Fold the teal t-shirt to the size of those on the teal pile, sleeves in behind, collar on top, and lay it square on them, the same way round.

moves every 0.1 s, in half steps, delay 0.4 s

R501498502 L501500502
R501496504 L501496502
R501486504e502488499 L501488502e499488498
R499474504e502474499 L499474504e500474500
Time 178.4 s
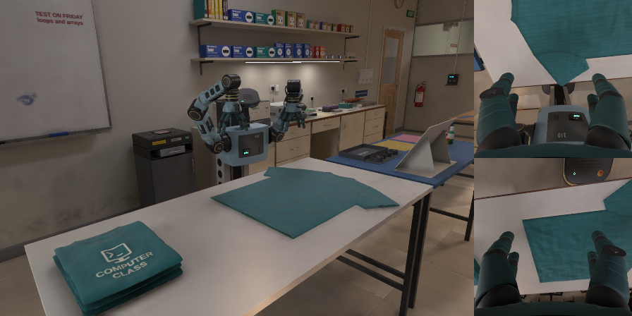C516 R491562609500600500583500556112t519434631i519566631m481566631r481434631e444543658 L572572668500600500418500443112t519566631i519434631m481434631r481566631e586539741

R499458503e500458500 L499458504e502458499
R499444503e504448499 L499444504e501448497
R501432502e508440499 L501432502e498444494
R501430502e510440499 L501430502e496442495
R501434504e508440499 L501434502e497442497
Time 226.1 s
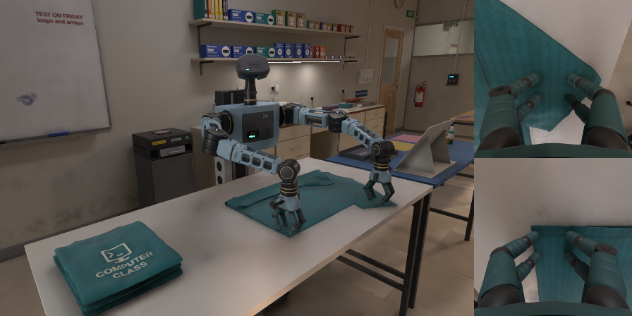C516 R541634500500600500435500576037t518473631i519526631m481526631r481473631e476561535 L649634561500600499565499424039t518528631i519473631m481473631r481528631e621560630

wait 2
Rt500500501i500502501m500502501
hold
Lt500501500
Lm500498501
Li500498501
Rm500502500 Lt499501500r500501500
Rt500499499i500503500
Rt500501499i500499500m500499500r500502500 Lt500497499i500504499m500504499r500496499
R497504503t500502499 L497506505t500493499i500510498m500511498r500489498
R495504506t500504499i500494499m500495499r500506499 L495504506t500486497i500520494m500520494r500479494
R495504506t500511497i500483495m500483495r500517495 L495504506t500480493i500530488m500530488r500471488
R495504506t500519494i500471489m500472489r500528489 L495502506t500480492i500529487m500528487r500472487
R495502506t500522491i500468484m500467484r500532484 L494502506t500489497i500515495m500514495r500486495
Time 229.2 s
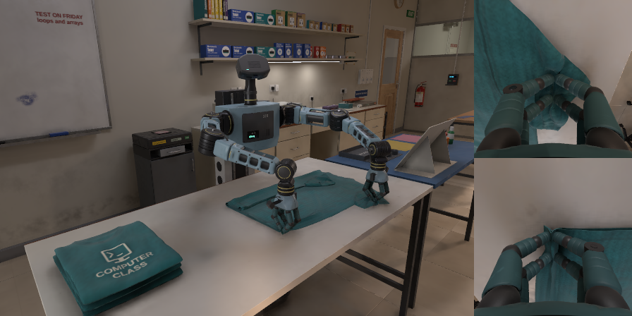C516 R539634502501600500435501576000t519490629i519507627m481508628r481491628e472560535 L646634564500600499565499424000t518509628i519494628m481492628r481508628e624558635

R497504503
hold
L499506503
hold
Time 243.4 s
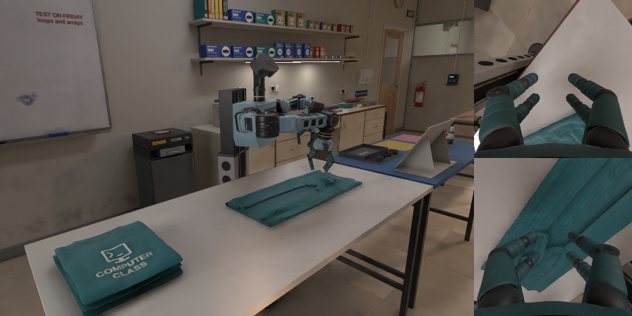C516 R589603581487599504401487510044t519470631i519530631m481530631r481470631e526548546 L596603700472596509595529491044t518530631i519470631m481470631r481530631e599549771

R565502538502474493500 L515502447502474487500
R568504541502472493500 L516504445502472487500
R568504543502470493500 L515504443501472485500
R569506545501470491500 L515506441501470485500
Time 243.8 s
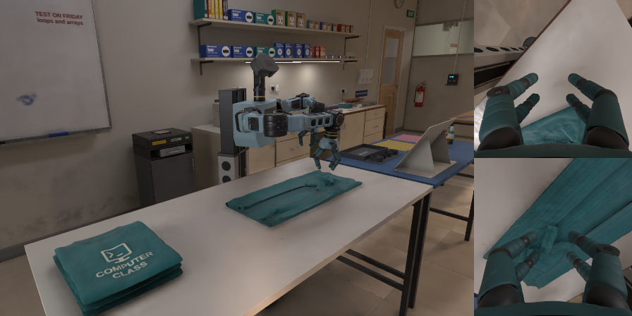C516 R596603585489599503401489501044t519470631i519530631m481530631r481470631e534548549 L597603695476597508597524500044t518530631i519470631m481470631r481530631e604547767

R571506545501470491500 L515506441501470485500
R570508547501470491500 L516508438501470485500
R570508547501470491500 L516508438501470485500e531480438
R567508546501470491500 L517510440501470485500
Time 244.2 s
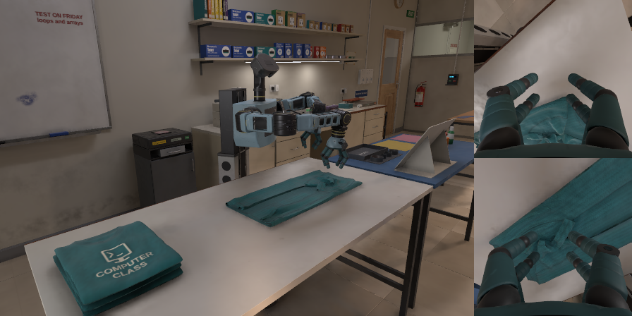C516 R608604592491600503402492484044t519470631i519530631m481530631r481470631e544548554 L601604685483598506597516516044t518530631i519470631m481470631r481530631e610544759

R565510546501470491500 L515510443501470485500
R563510545499470492500 L515512443500470485500
R560516544500470494500 L514516445496472489500
R556520543498472494500 L515520447495472491500
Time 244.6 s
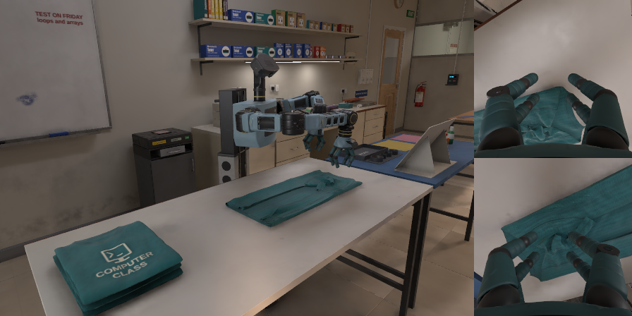C516 R620605599494600502405496468044t519470631i519530631m481530631r481470631e553549562 L603605676490599506594508532044t518530631i519470631m481470631r481530631e615542749

R553526540498474494500 L514526451496474493500
R548530537498474494500 L513530456494474494500
R542530533499476496500 L510530459494476495500
R537530530497478497500 L509528463494478495500
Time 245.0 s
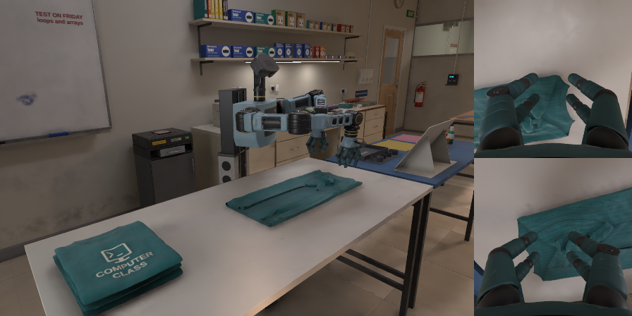C516 R630607606497600502412498453044t519470631i519530631m481530631r481470631e561550571 L606607667496600505588502547044t518530631i519470631m481470631r481530631e619540739

R532526528497482497500 L507526468496482495500
R526522523497486497500 L506522473497486497500
R516514516499490496500 L505514482497490497500
hold
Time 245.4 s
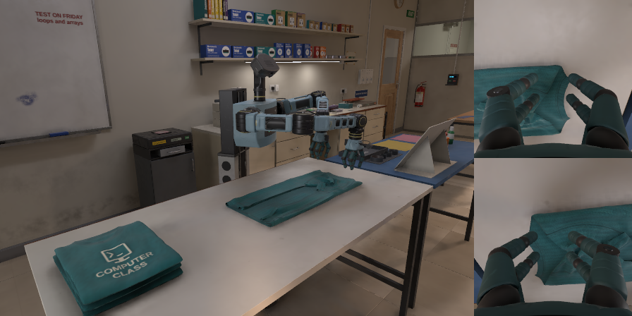C516 R638612612498600501419499441044t519470631i519530631m481530631r481470631e567553580 L609612659498600502581500559044t518530631i519470631m481470631r481530631e621541733

L499502496
hold
hold
hold
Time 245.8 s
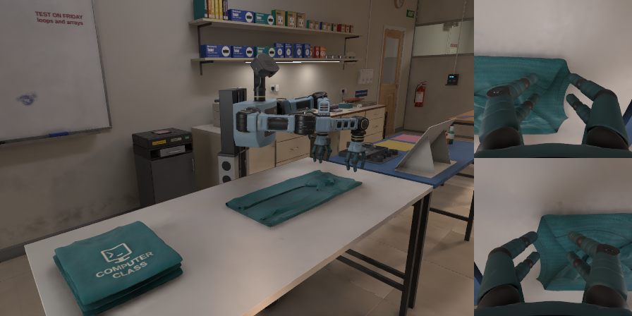C516 R642615615500600500424499435044t519470631i519530631m481530631r481470631e570555588 L610615655500600500576500565044t518530631i519470631m481470631r481530631e622542729

hold
hold
R497500497
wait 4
R496504499 L496506499
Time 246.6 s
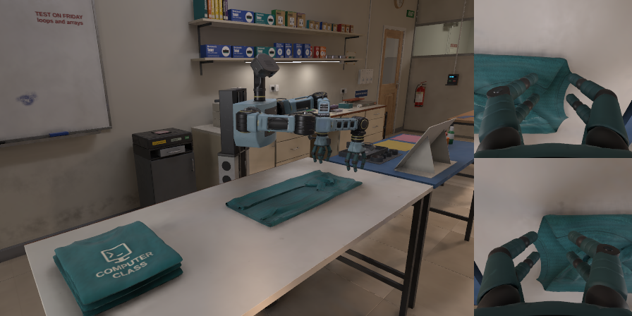C516 R642615616500600500424500435044t519470631i519530631m481530631r481470631e571555588 L610615655500600500576500565044t518530631i519470631m481470631r481530631e622543728

R496510499 L496512499
R493518498 L495520497
R492524496 L495524497
R492528496 L492528496
R492532494 L491532497
R492534494 L491534497
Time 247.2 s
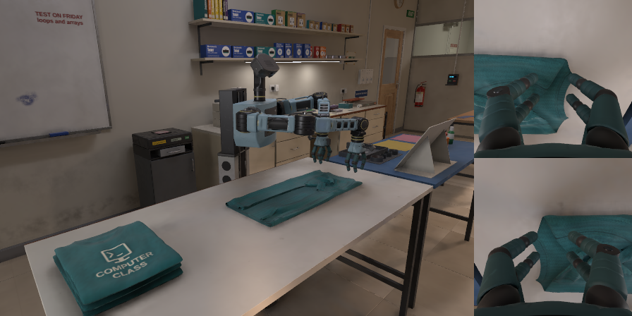C516 R642616615500600500424500435044t519470631i519530631m481530631r481470631e570555588 L610616655500600500576500565044t518530631i519470631m481470631r481530631e622543728

R492536494 L491536497e503510482
R490536495 L492536496
R490536495 L492536496
R490532495 L493534498
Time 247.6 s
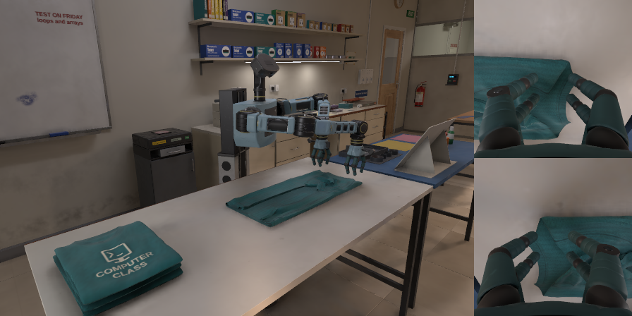C516 R641620615500600500424500435044t519470631i519530631m481530631r481470631e570557587 L609621655500600500576500565044t518530631i519470631m481470631r481530631e623545727

R492530494 L493530498
R492526496 L493526498
R494520495 L493520498
R495514497 L496514499
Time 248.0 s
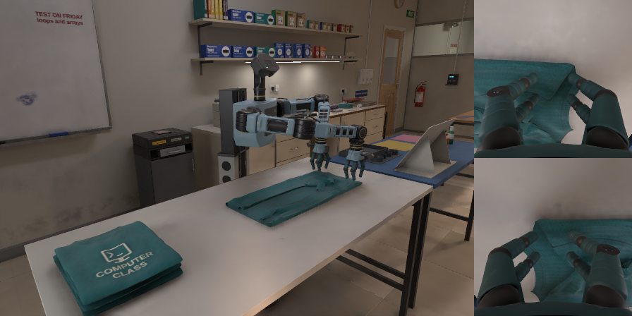C516 R640626614500600500424500435044t519470631i519530631m481530631r481470631e570559586 L608626654500600500576500565044t518530631i519470631m481470631r481530631e623547725

hold
R496502499501500502500
hold
hold
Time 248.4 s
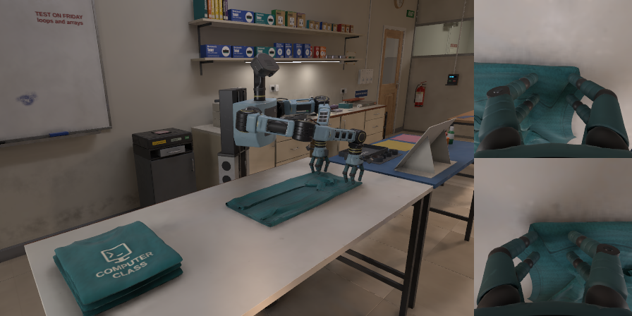C516 R640631613500600500424500435044t519470631i519530631m481530631r481470631e569562586 L607631654500600500576500565044t518530631i519470631m481470631r481530631e623549723

hold
hold
R498502501 L497500499
R498504501 L497504499
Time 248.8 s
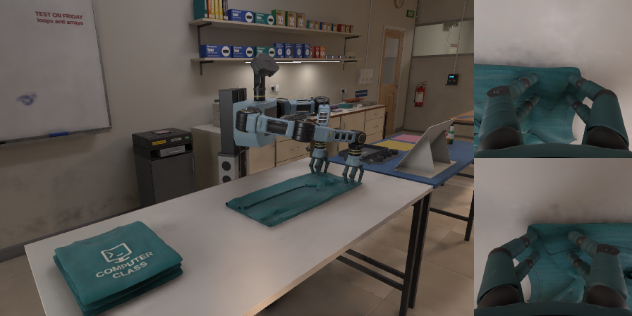C516 R639632613500600500424500435044t519470631i519530631m481530631r481470631e569562586 L607632654500600500576500565044t518530631i519470631m481470631r481530631e623549723

R498506501
R497506499 L498506501
R497508499 L498506501
R497508499 L498508501
R498508501
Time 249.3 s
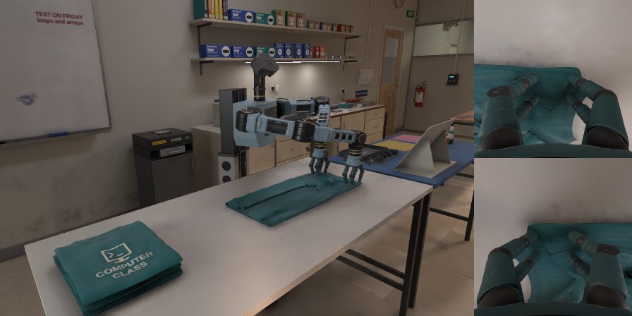C516 R639632613499600500424499435044t519470631i519530631m481530631r481470631e569562586 L607632654500600500576500565044t518530631i519470631m481470631r481530631e623549723

Ri500499500 Li500501500
R498504501
hold
hold
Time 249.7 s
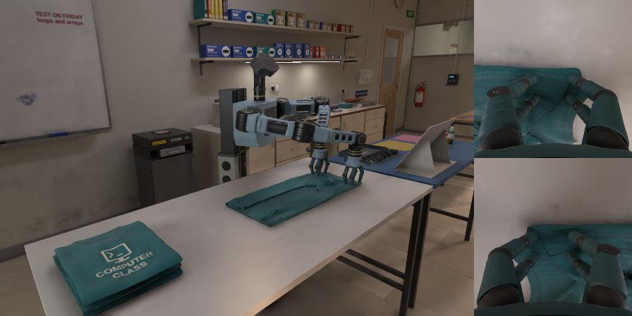C516 R639633613499600500424499435044t519470631i519530631m481530631r481470631e569563587 L607633654500600500576500565044t518530631i519470631m481470631r481530631e623550723

R498504501i500499501
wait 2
R498506501m500501501
Ri500498500 L498504501
R498504501
Lt501501500
Lm500500501
hold
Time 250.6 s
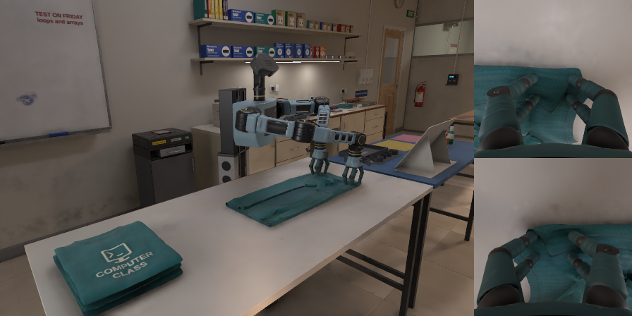C516 R639633613499600499424499435044t519470631i519530631m481529631r481470631e569563587 L607633654500600500576500565043t518530631i519470631m481470631r481530631e623550723

hold
Rt500503499i500495499m500496499r500505499 Lt500497500i500504499m500504499r500496499
R496504499t500508498i500487497m500488497r500513497 L497504499t499492499i500513498m500513497r500487498
R495504497t500515496i500477493m500477493r500523493 L495504497t499484496i500524493m500524492r500476493
R495504497t500522493i500467487m500467487r500532487 Lt500477493i500533487m500533487r500468487
R494504495t500519494i500472488m500472488r500527488 L494502495t500481494r500474489
Rt500510498i500486496m500486496r500513496 L492502496t500491498i500512496m500511497r500489497
R492502496t500505499i500493498m500490497r500509497 Lt500496500i500506499m500507499r500492499
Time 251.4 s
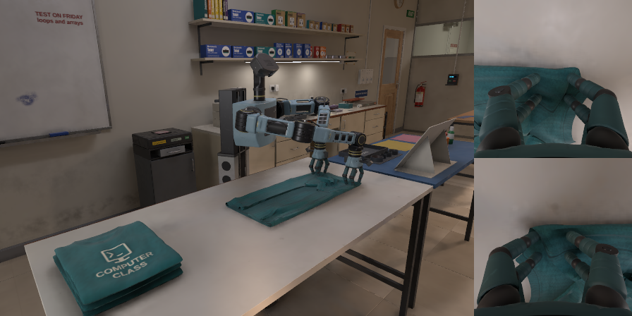C516 R639634613499600499424499435033t519475630i519524630m481524630r481477630e569563587 L607633653500600500576500565033t519526630i519476630m481476630r481523630e623550723

R492502496t500500501i500501502m500499501r500501501 L492502496t500501502i500498503m500499502r500500502
R492504496t500495503i500510505m500508504r500493504 L492504496t500506503i500490505m500492504r500508504
R492504494t500493503i500513505m500512504r500490504 L494504495t500507503i500487505m500489504r500511504
R492506494t500497502i500504503m500503503r500497503 L494504495t500505503m500490504r500509503
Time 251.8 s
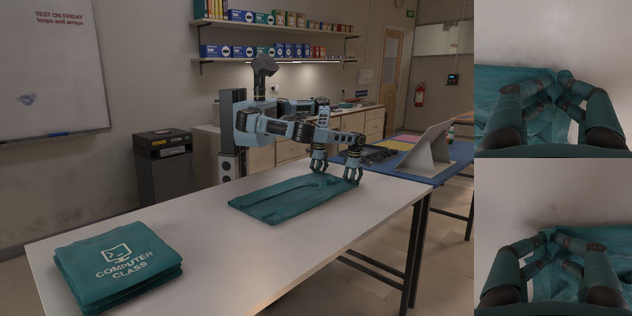C516 R639634612499600500424499435003t518487627i519507625m481508626r481491626e569563586 L607634653500600500576500565003t518512627i519493625m481492626r481509626e623550722

Rt500503500i500497500m500496500r500505499 L494506495i500492503m500491503r500504501
R494508495t500509497i500489496m500488496r500514495 L494506495t500500501i500501500m500500501r500496499
R494506495t500515494i500481491m500481491r500522490 L494506495t500494498i500511497m500510497r500487496
R494506495t500516493i500478489m500477488r500523488 L494506495t500487494i500521491m500520491r500478490
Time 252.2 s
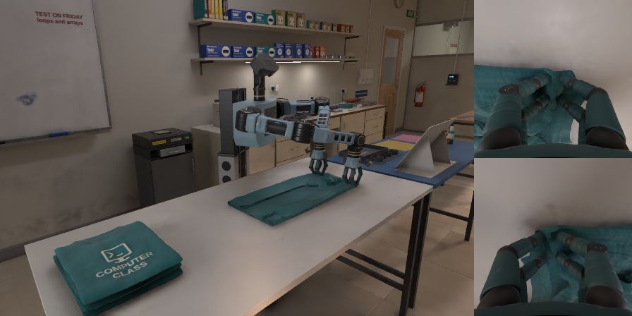C516 R638634612500600500424500435014t518482630i519513629m481513629r481485630e568563585 L606634652500600500576500565014t518516630i519486630m481487629r481515630e623551721

R494504495t500513495i500481490m500479489r500520490 L494506495t500481491i500528485m500527485r500472485
R494504495t500516492i500476486m500474484r500525485 L495504497t500481491i500527484m500526484r500474484
R494504495t500517492i500475485m500473483r500526484 L493504498m500526484
R492506496t500518491i500475484r500527483 L493504498i500525484r500473483
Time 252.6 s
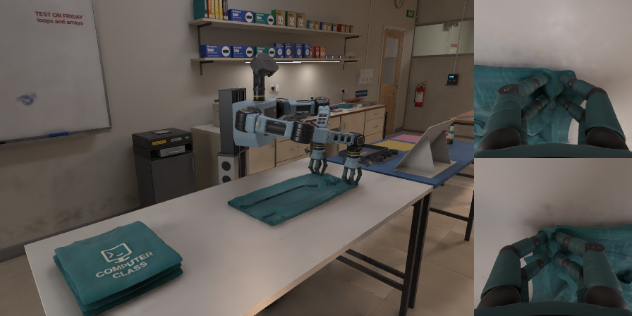C516 R637634611499600500424499435004t518488628i519508627m481508628r481491628e568563584 L605633652500600500576500565014t518516631i519486630m481487630r481514630e624551720

R492504494i500475484 L492504496t500482491m500527483
L492504496i500526483
R492506494 L492504496i500526484
L494504495
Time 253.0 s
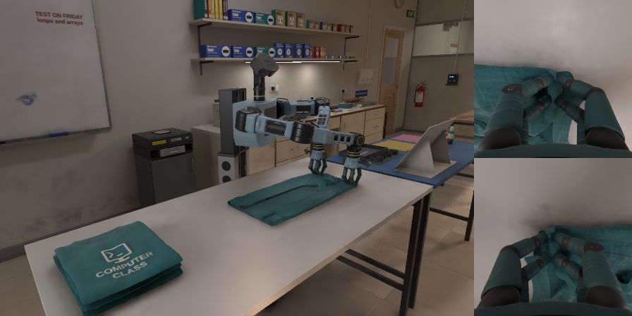C516 R637634611499600500424500435002t518488628i519506627m481507628r481491628e567563583 L605634651500600500576500565002t518511628i519493628m481492628r481508628e624551720

R494504495 L495506497
hold
hold
R497506497 L497504499
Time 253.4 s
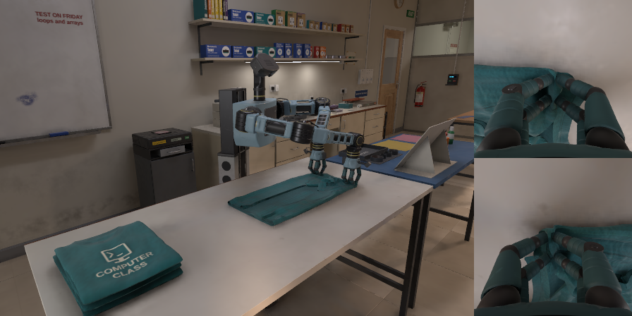C516 R636634610500600500424500435002t518488628i519506627m481507628r481491628e567563582 L604634651500600500576500565002t518511628i519493628m481492628r481508628e624551719

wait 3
R494498495 L495498497
R491492492 L490490495
R488482489 L487482492
R486476488 L484476490502502499500
R484468488499500498500 L484470488i500526483
